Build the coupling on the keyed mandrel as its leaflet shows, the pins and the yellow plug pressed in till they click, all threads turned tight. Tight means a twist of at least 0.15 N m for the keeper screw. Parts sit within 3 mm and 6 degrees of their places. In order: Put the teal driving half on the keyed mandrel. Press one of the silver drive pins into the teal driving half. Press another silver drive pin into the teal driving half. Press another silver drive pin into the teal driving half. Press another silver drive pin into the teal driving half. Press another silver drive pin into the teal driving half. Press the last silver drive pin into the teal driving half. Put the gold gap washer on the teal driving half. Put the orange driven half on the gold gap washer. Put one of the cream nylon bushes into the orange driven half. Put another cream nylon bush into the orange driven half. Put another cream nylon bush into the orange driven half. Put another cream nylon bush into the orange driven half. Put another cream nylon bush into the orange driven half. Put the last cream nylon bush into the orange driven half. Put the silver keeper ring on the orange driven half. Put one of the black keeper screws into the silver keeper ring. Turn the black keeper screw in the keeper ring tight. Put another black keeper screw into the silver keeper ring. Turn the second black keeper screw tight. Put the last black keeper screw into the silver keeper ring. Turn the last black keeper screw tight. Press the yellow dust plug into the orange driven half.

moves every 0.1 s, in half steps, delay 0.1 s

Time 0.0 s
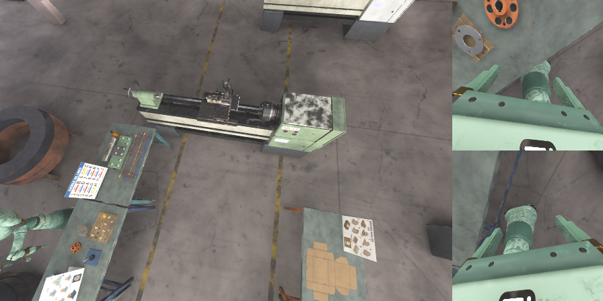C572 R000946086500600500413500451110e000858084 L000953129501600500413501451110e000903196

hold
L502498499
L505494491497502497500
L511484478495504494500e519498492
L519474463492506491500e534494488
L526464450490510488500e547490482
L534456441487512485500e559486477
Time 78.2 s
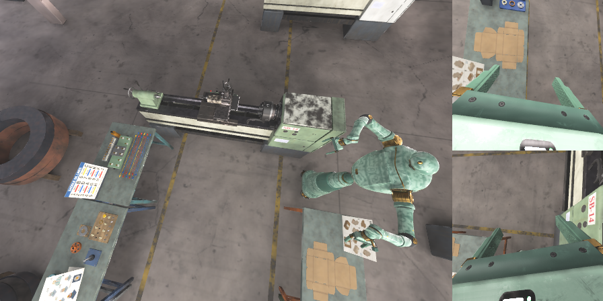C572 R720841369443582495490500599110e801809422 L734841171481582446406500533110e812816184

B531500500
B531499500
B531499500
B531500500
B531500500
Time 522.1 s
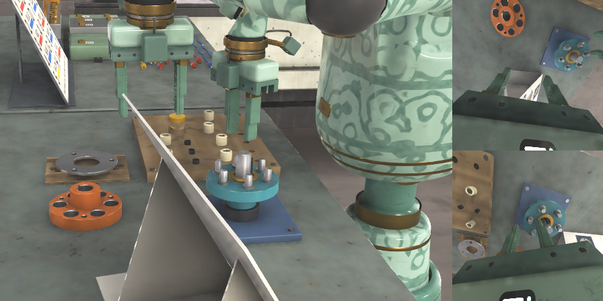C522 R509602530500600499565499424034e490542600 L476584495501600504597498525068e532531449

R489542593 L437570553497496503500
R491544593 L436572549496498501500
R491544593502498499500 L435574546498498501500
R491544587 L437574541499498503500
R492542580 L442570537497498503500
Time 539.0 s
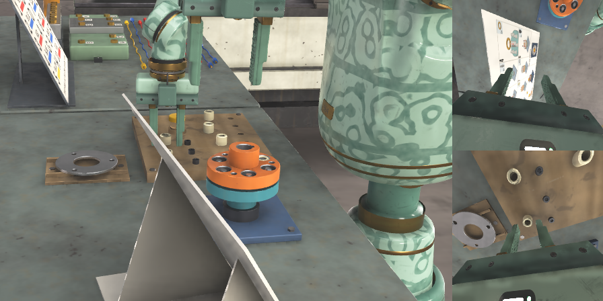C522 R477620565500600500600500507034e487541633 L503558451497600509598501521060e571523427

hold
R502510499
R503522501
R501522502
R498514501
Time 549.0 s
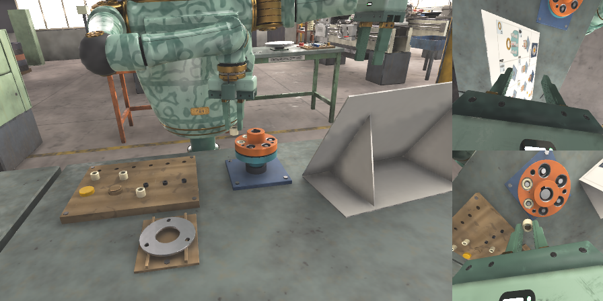C525 R506570428499600500596501473021e433519422 L581532423491600498487501599060e611497489

R541528494
R518536497
R504532499
R498520501
hold
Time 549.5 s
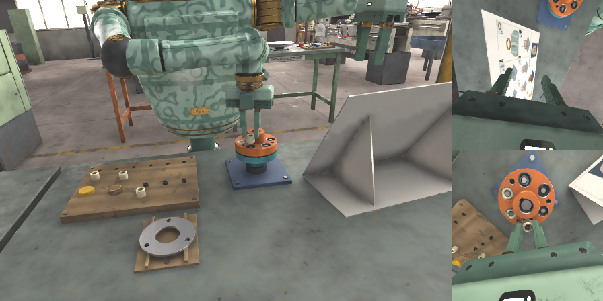C525 R514577427500600500596500473021e442522426 L581532423491600498487501599060e611497489

hold
hold
R500504500
R500508500
R500510500
R500510500
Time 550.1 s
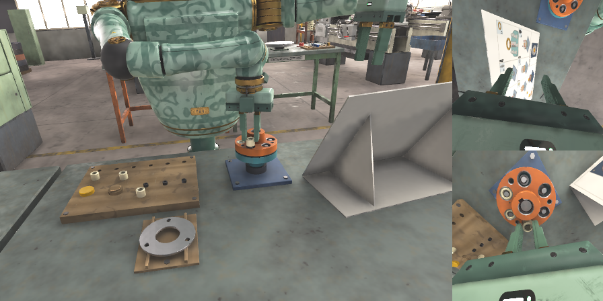C525 R514579427500600499596500473021e442523426 L581532423491600498487501599060e611497489

R498510501
R498510501
R500512500
R500512500
R498512501
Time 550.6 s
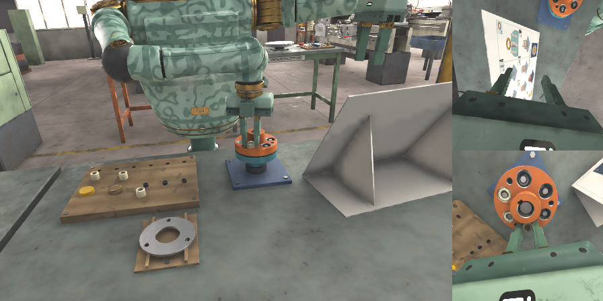C525 R514581427500600499596500473021e442525426 L581532423491600498487501599060e611497489

hold
hold
hold
R498500501500500500510
R498500501500500500506
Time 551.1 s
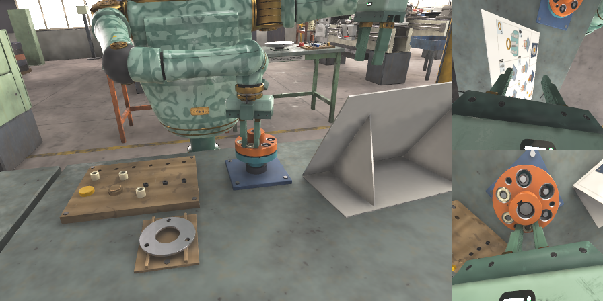C525 R514583427500600499596500473031e442525427 L581532423491600498487501599060e611497489

hold
hold
R500490500
R498472501
R486458497500494500500
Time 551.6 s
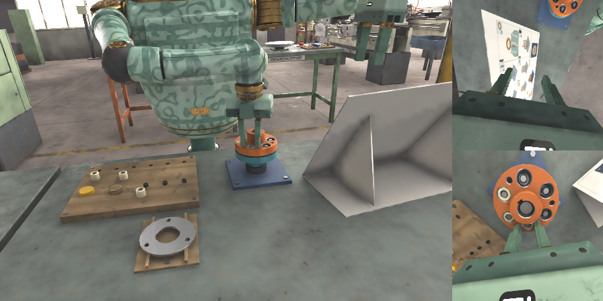C525 R514581427500600499596500473027e442525426 L581532423491600498487501599060e611497489

R466454490500486500500
R441470483500478500500
R419494476501470502500e423494479
R407514472501466502507
R405526471501464502500
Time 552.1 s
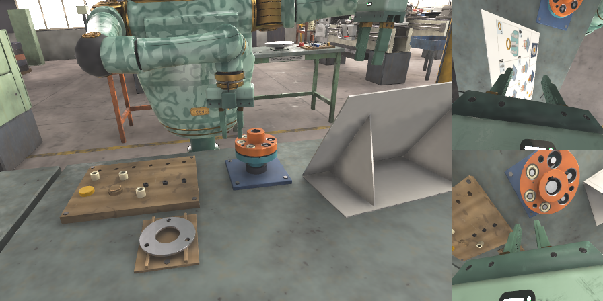C525 R500574422500600499600500491027e430520422 L581532423491600498487501599060e611497489

R405532471500464500500
R405532471500464500500
R403532472501464502500
R403532472501464502500
R405532473501464502500
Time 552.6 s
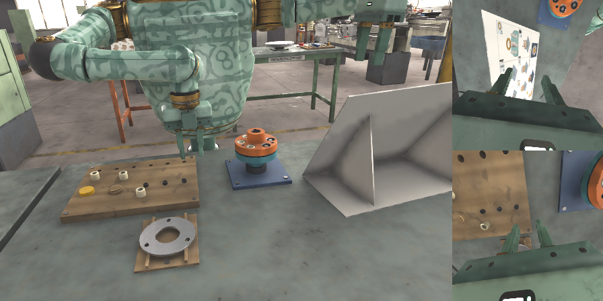C525 R474583415500600500597500525034e405520421 L581532423491600498487501599060e611497489

R405532473501464502500
R407532472500466500500
R410532474500468500500
R425528478500472500500
R447522485498480501500
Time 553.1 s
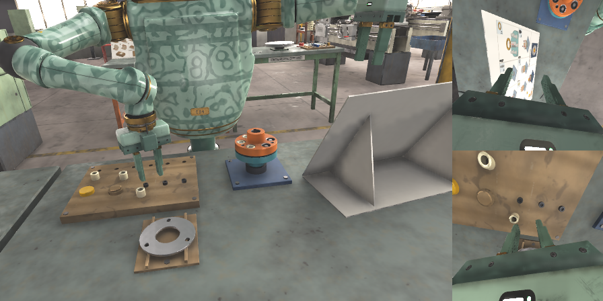C525 R448592407500600500583500556034e382519428 L581532423491600498487501599060e611497489

R471514492499488503500
R490506496
R497500499500500500500
hold
hold
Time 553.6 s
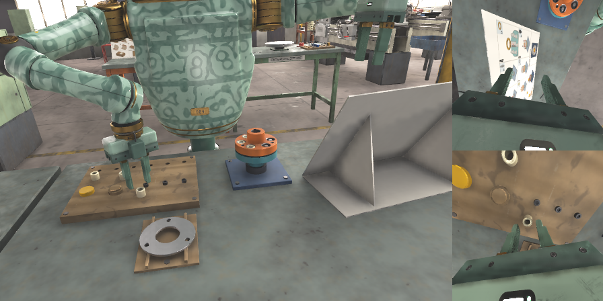C525 R444594405500600500579501561034e379519429 L581532423491600498487501599060e611497489

R499510503
R499522503502500499500
R499524503
R499516503
R501508502
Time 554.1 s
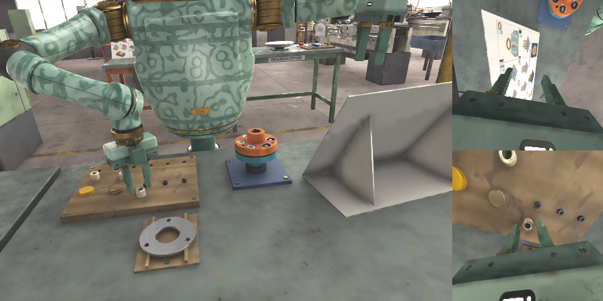C525 R444599406500600501579500561034e379521430 L581532423491600498487501599060e611497489

hold
hold
R498500501500500500466
hold
hold
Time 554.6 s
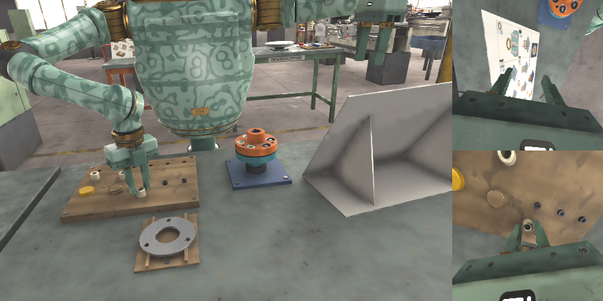C525 R444599406500600501579500561021e380522430 L581532423491600498487501599060e611497489

hold
R501496502
R503488501
R510476503
R527464509
R548456513
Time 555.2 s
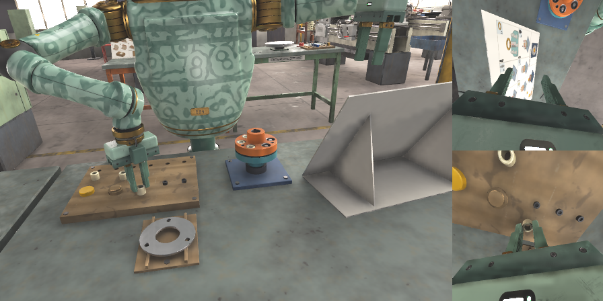C525 R444597406500600501579500561021e380521429 L581532423491600498487501599060e611497489

R572456519500500500500
R587460523
R592464526
R592464526
R592462526
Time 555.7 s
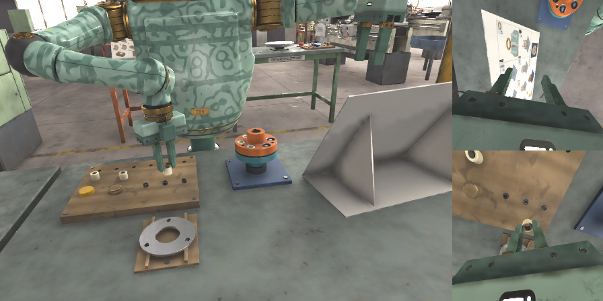C525 R464586411500600500580500561021e394518423 L581532423491600498487501599060e611497489

R593462528
R593462528
R592464526497500499500
R592464526
R592464526
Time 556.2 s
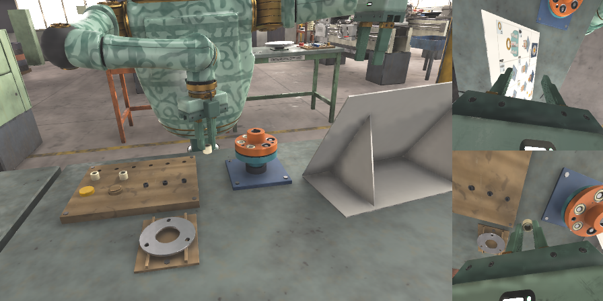C525 R489576418500600500580500560021e417514419 L581532423491600498487501599060e611497489

R595468527e589490514
R595474527e592494521
R592484526
R585492524
R565498517
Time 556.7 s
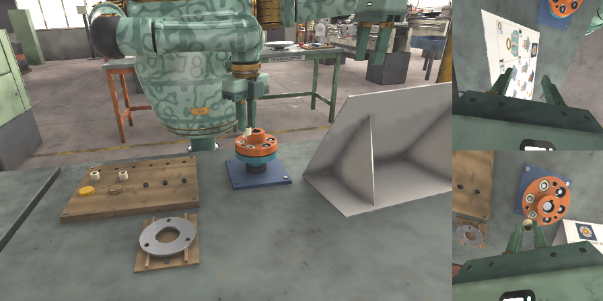C525 R514569425499600500580501560021e443510424 L581532423491600498487501599060e611497489

R543500511
R519504505
R505510502
R497522499
R497534499
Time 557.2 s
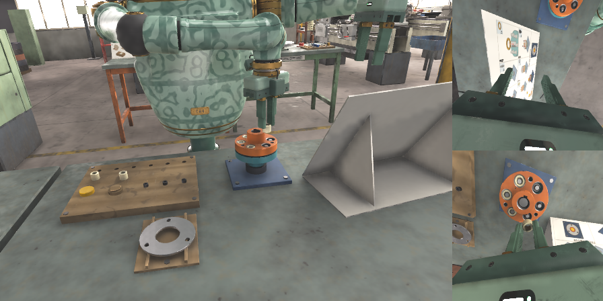C525 R525570428500600499580500561021e453511428 L581532423491600498487501599060e611497489

R500534500
R500526500
R498514501
R498504501
hold
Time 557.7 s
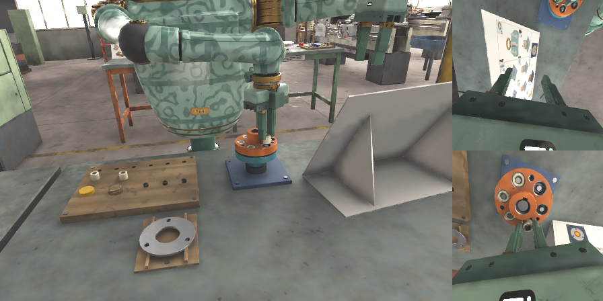C525 R524577428500600499580500561021e453515429 L581532423491600498487501599060e611497489

hold
R501502502
R499506503
R499510503
R498510501
R500510500
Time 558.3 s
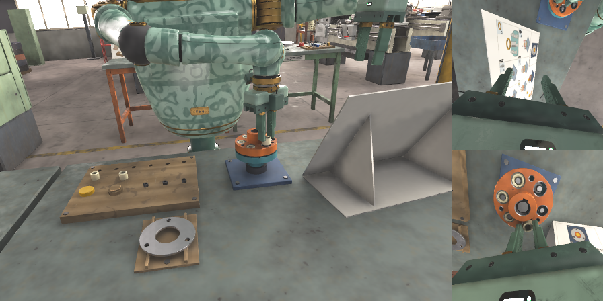C525 R524579428500600499580500561021e453516429 L581532423491600498487501599060e611497489

R500510500
R498512501
R498512501
R500510500
hold
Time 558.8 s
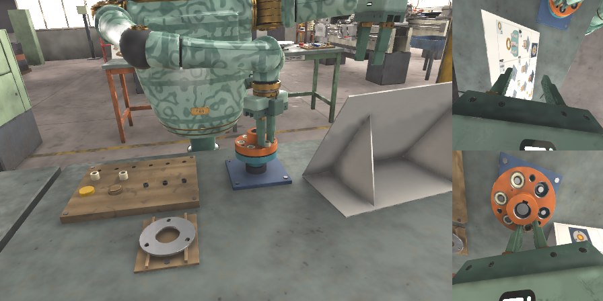C525 R524582428500600499580500561021e453518430 L581532423491600498487501599060e611497489

hold
R498498501500500500510
R498498501500500500506
hold
R501488502
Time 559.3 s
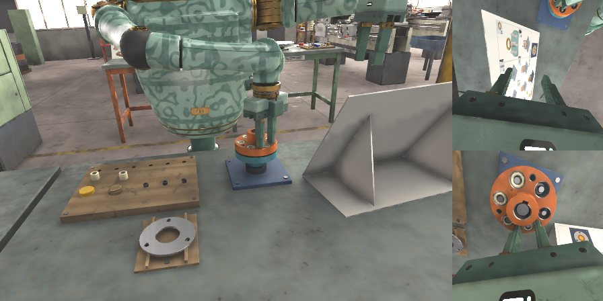C525 R524582428500600499580500561027e453518430 L581532423491600498487501599060e611497489

R501468502
R498456501
R496454500
R483466500500496500500
R464484501500490500507
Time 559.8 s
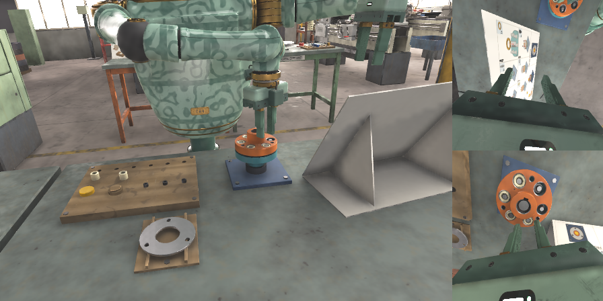C525 R524574428500600499580500560027e452513428 L581532423491600498487501599060e611497489

R438496501502484499500e439504472
R412500501502478499500e418502468
R397504500501472502500e406498471
R393510502501472502500e400500477
R395518501501472502500e399504484
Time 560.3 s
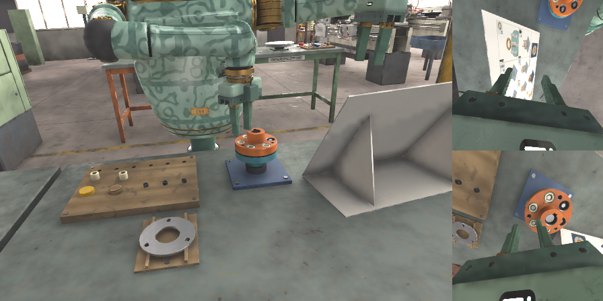C525 R506573428501600499568500573034e434512421 L581532423491600498487501599060e611497489

R395524501501472502500
R395528501501472502500
R396528503503472501500
R396528503503472501500
R395530501501472502500
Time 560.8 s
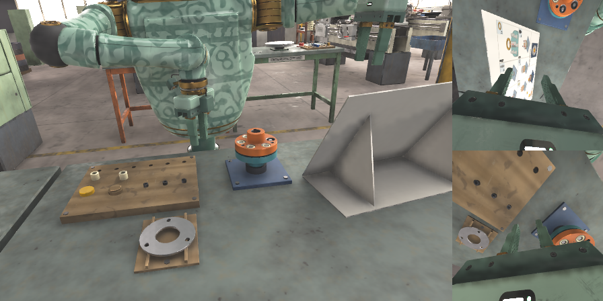C525 R478579428501600500547500588034e407513420 L581532423491600498487501599060e611497489

R395530501501472502500
R395528501501474502500
R397526500501474502500
R397528502500472500500
R399528501500472500500
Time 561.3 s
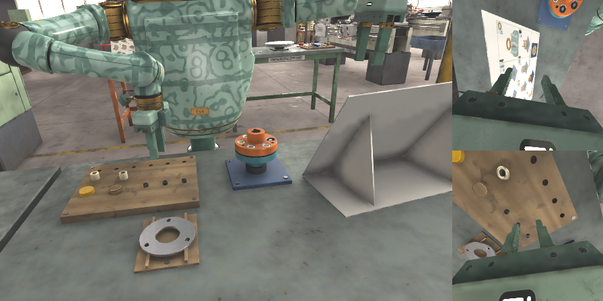C525 R450587428500600500523500597034e381512427 L581532423491600498487501599060e611497489

R404528502501474502500
R421524501501480502500
R444518501500486500500
R470512499
R487506501501498502500
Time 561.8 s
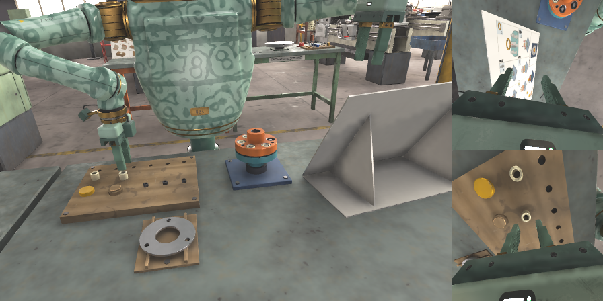C525 R427594428501600501502499600034e361511441 L581532423491600498487501599060e611497489

hold
hold
R502512499498500501500
R501524497
R500524500
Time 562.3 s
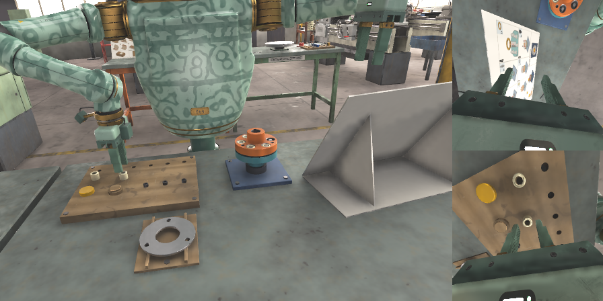C525 R426595428500600500501500600034e361511441 L581532423491600498487501599060e611497489

R500516500
hold
hold
R501500502500500500466
hold
